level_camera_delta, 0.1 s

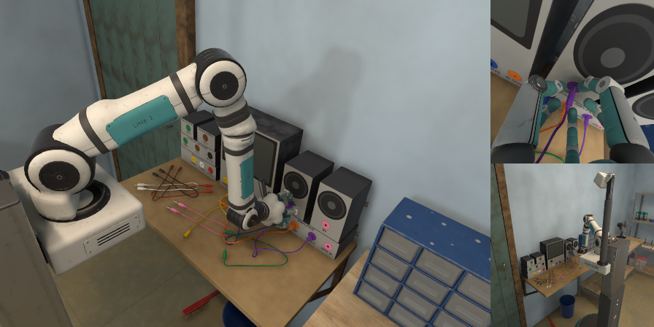R 189 721 837, 62 42 66, 60 28 -75, 41, tips 0 -29 146, 27 -9 146, 17 23 146, -17 24 146, -27 -9 146. Base. Camera 853, 4 55 83, 100 -7 0

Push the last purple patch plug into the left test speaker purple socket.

R500505500500500500499t500501500i499500500m499499500r500499500l502500500 B500500500
